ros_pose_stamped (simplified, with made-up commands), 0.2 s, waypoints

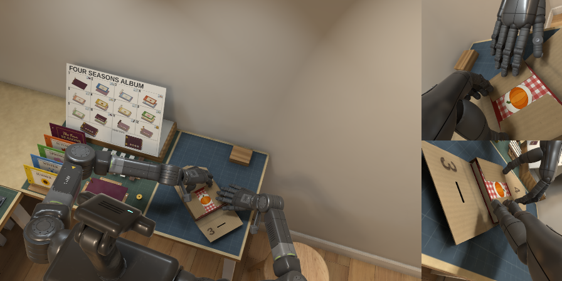R 490 -203 10, 24 -2 -97, 10 100 1, 31, tips 56 104 75, 29 146 92, 4 154 101, -18 145 97, -40 122 86. L 489 -22 40, 3 -2 -100, -78 63 -4, 76, tips 14 -1 124, 21 -92 125, 4 -92 125, -12 -92 122, -28 -93 108. Camera -206 -307 1473, 54 19 -82, 35 -94 2
right_pose: {position: {x: 0.4896, y: -0.2025, z: 0.0103}, orientation: {x: 0.050, y: 0.991, z: -0.004, w: 0.122}}
right_gripper: {position: 0.0311}
right_thumb: {thumb_x: 0.0557, thumb_y: 0.1039, thumb_z: 0.0745}
right_index: {index_x: 0.0288, index_y: 0.1459, index_z: 0.0921}
right_middle: {middle_x: 0.0038, middle_y: 0.1541, middle_z: 0.1012}
right_ring: {ring_x: -0.0175, ring_y: 0.1449, ring_z: 0.0973}
right_little: {little_x: -0.0401, little_y: 0.1224, little_z: 0.0856}
left_pose: {position: {x: 0.4889, y: -0.0219, z: 0.0401}, orientation: {x: -0.430, y: 0.903, z: -0.017, w: 0.010}}
left_gripper: {position: 0.0758}
left_thumb: {thumb_x: 0.0143, thumb_y: -0.0013, thumb_z: 0.1241}
left_index: {index_x: 0.0209, index_y: -0.0922, index_z: 0.1253}
left_middle: {middle_x: 0.0041, middle_y: -0.0920, middle_z: 0.1253}
left_ring: {ring_x: -0.0124, ring_y: -0.0923, ring_z: 0.1216}
left_little: {little_x: -0.0279, little_y: -0.0935, little_z: 0.1076}

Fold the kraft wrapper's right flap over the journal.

right_pose: {position: {x: 0.4903, y: -0.2028, z: 0.0101}, orientation: {x: 0.049, y: 0.991, z: -0.006, w: 0.122}}
right_gripper: {position: 0.0303}
right_thumb: {thumb_x: 0.0558, thumb_y: 0.1042, thumb_z: 0.0746}
right_index: {index_x: 0.0274, index_y: 0.1447, index_z: 0.0944}
right_middle: {middle_x: 0.0042, middle_y: 0.1525, middle_z: 0.1032}
right_ring: {ring_x: -0.0177, ring_y: 0.1448, ring_z: 0.0973}
right_little: {little_x: -0.0401, little_y: 0.1224, little_z: 0.0855}
left_pose: {position: {x: 0.4882, y: -0.0216, z: 0.0322}, orientation: {x: -0.430, y: 0.903, z: 0.012, w: -0.006}}
left_gripper: {position: 0.0777}
left_thumb: {thumb_x: 0.0166, thumb_y: 0.0007, thumb_z: 0.1241}
left_index: {index_x: 0.0210, index_y: -0.0919, index_z: 0.1250}
left_middle: {middle_x: 0.0041, middle_y: -0.0922, middle_z: 0.1253}
left_ring: {ring_x: -0.0125, ring_y: -0.0930, ring_z: 0.1216}
left_little: {little_x: -0.0272, little_y: -0.0937, little_z: 0.1071}
